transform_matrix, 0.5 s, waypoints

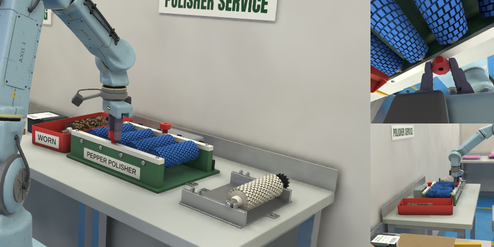R 435 87 99, 1 0 -100, -34 -94 0, 30. Camera -361 -811 404, 75 62 -22, 65 -76 7
matrix: 0.941 -0.337 0.009 0.435 -0.337 -0.942 -0.001 0.087 0.008 -0.002 -1.000 0.099; gripper: 0.030

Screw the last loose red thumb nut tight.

matrix: 0.132 -0.991 0.006 0.442 -0.991 -0.132 0.004 0.074 -0.003 -0.007 -1.000 0.100; gripper: 0.000
